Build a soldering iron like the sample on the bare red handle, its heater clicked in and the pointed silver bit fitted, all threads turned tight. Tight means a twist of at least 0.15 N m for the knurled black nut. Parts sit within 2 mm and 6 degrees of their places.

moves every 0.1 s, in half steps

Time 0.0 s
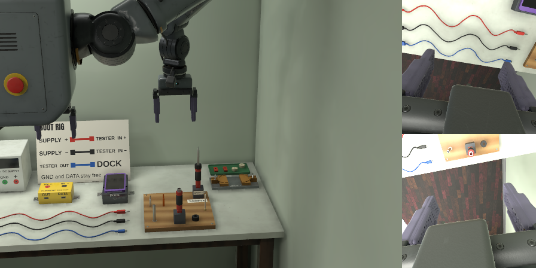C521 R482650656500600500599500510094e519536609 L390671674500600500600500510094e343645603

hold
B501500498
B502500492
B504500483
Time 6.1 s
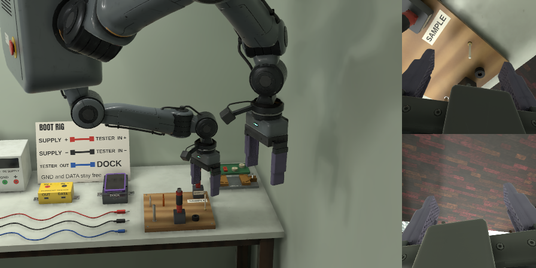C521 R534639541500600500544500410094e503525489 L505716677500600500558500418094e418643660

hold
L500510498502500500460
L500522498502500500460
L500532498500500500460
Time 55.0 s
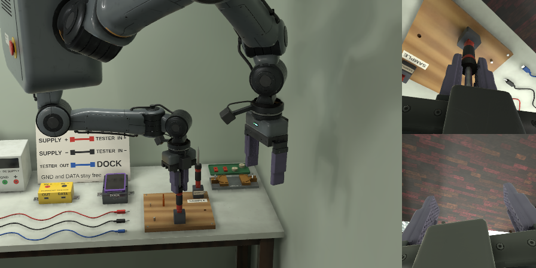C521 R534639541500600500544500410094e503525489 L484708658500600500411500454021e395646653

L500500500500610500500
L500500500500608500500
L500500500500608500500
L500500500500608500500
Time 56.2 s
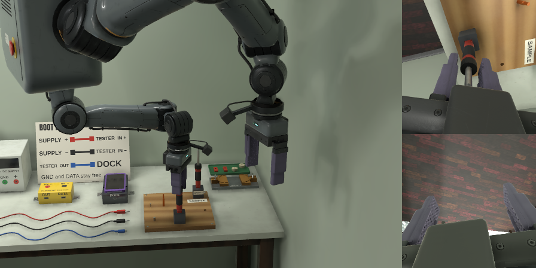C521 R534639541500600500544500410094e503525489 L484708658500600500538500593031e405646656

L500500500500520500500
hold
L500498500500500500500
hold
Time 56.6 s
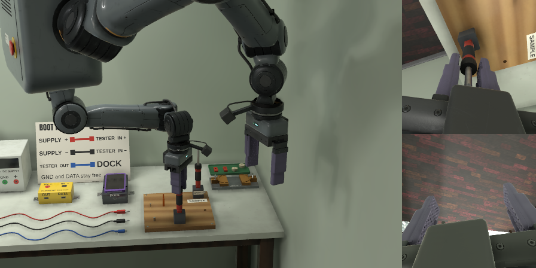C521 R534639541500600500544500410094e503525489 L484708658500600500541499591027e405646656

hold
hold
L502500500500454500500
L502500500500406500500
L498502500500392500500
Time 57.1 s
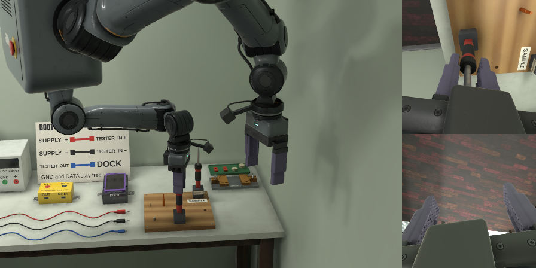C521 R534639541500600500544500410094e503525489 L485708658500600500507500600027e403646655

L498500500500392500500
L500500500500392500500
L500500500500392498500
L498500500502392498500
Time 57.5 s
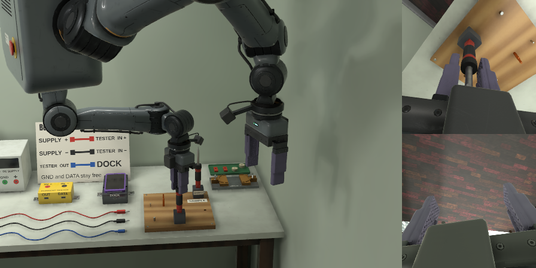C521 R534639541500600500544500410094e503525489 L485708658500600500431500572027e398646653

L500500500502392500500
L502500500500392500500
L500500500500392500500
L498500500500392500500
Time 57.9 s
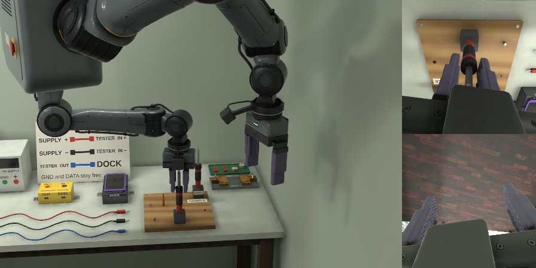C521 R534639541500600500544500410094e503525489 L484708658500600500400500498027e395646653

L500500500502392500500
L500500500502392500500
L500500500500392498500
L500500500500390498500
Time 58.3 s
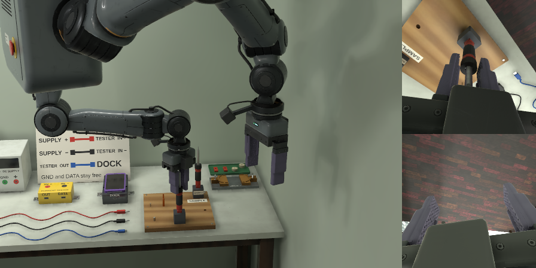C521 R534639541500600500544500410094e503525489 L484708658500600500435500424027e394646653

L500500500500392500500
L502500500500392500500
L502500500500392500500
L500500500500392500500
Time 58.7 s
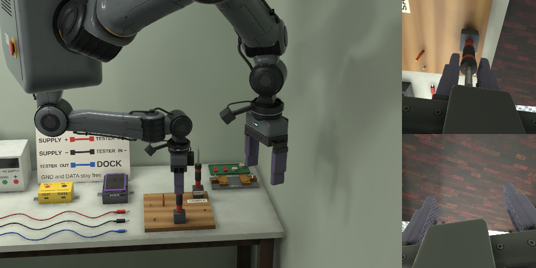C521 R534639541500600500544500410094e503525489 L484708658500600500513500401027e395646653

L500500500500392500500e522498502
L500500500500392500500
L502498498500392500500
L500500500500392502500
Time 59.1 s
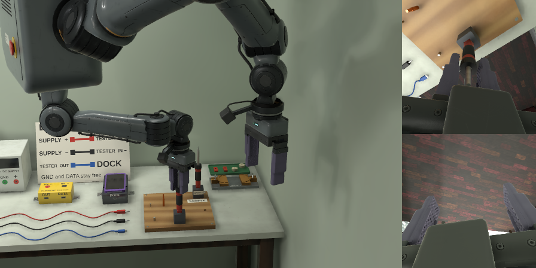C521 R534639541500600500544500410094e503525489 L485708658501600500582499443027e400646653

L500500500500392502500
L500500500502392500500
L500500500502392500488e517498497
L500500500500392500500e504498499
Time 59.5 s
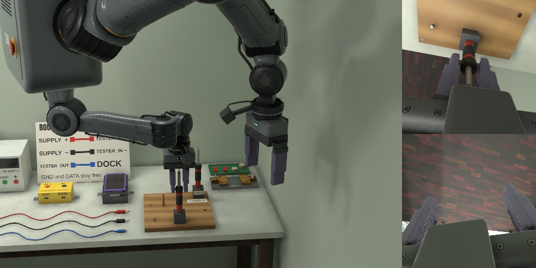C521 R534639540500600500544500410094e503525489 L485708658500600500597500522027e405646652

L500500502500398500500e500500502
L498500500500438500500
L498500500500480500500
hold
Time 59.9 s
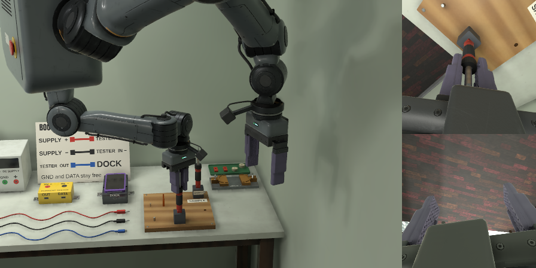C521 R534639541500600500544500410094e503525489 L484708658501600500576499566021e404646651

hold
L500500500500500502500
hold
hold
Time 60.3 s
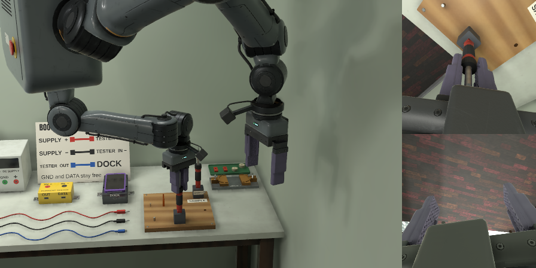C521 R534639541500600500544500410094e503525489 L485708658500600500576500566021e405646652

hold
L498500500500546500500
L498500500500592500500
L498500502500608500500
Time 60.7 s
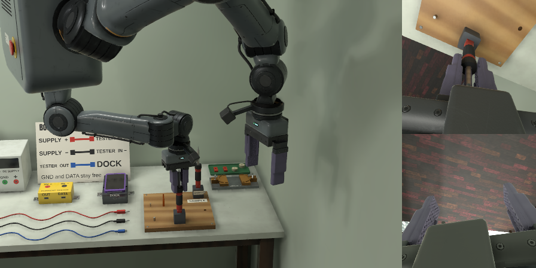C521 R534639541500600500544500410094e503525489 L484708658501600500596499527021e402646652

L500500500500610502500
L500500500500610502500
L500500502500610500500
L498500502500608500500
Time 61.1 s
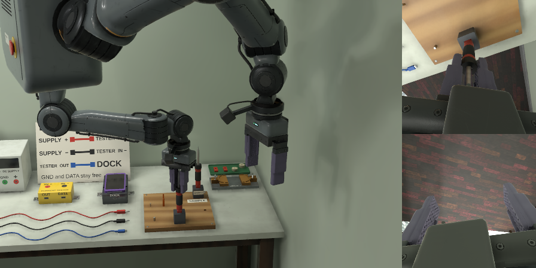C521 R534639541500600500544500410094e503525489 L484708658501600500584499446021e397646653

L500500500500608500500
L500500500500608502500
L500500500502608500500
L500500500500608500500
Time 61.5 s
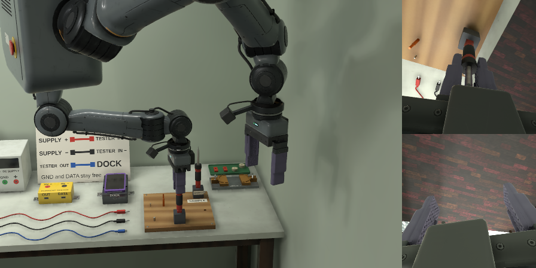C521 R534639541500600500544500410094e503525489 L484708658500600500516500401021e394646653

L500500502500608500500
L500500500500608500500
L500500500500608500500
L500500500502608500500
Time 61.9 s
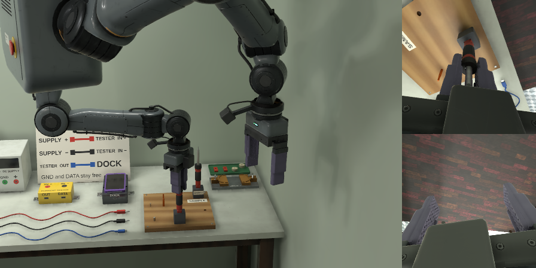C521 R534639541500600500544500410094e503525489 L484708658500600500438500422021e394646653

L500500500500608500500
L500500502500608500500
L500500500500608500500
L500500500500610500500
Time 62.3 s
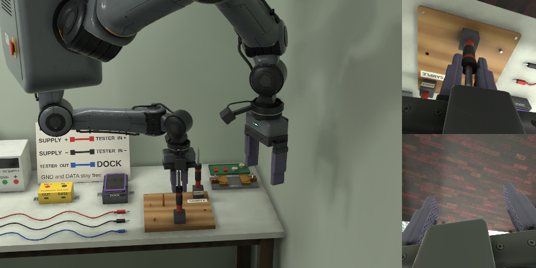C521 R534639541500600500544500410094e503525489 L484708658500600500400500494021e396646653

L500500500500610500500
L500500500500608500500
L500500500500608500500
L500500500500608500500
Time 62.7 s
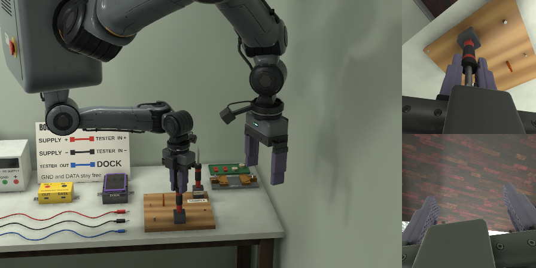C521 R534639541500600500544500410094e503525489 L484708658500600500429500570021e400646654

L500500500500608500500
L500500500500608500500e519498505
L500500500500608502510e508498499
L500500500500608500506e504498501
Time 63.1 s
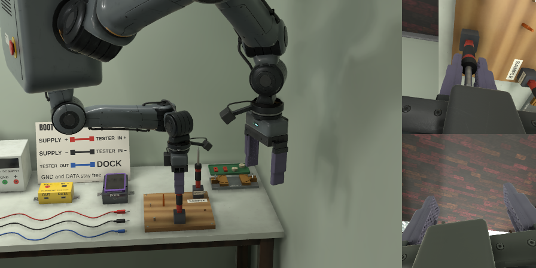C521 R534639541500600500544500410094e503525489 L484708658500600500504500600021e404646655

L500500500500602500500e505500505
L500500500500562500500
L500500500500522500500
hold
